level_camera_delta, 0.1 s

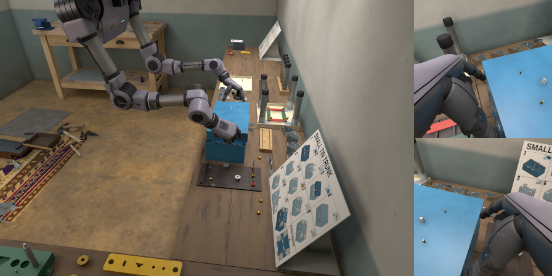R 96 673 1034, 12 89 44, 97 0 -25, 66, tips 15 -11 122, 25 97 126, 5 44 74, -11 40 66, -27 38 60. L 147 672 1357, -3 90 -44, -100 0 7, 66, tips 16 11 122, 25 -97 126, 5 -44 75, -11 -40 66, -27 -37 60. Base. Camera 1623, 0 55 84, 100 0 0

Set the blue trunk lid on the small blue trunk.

R499503514503502500485t515501500i500494501m500500500r500500500l500500500 L502501488498503501485t514498500i499507501m500500500r500500500l500500500
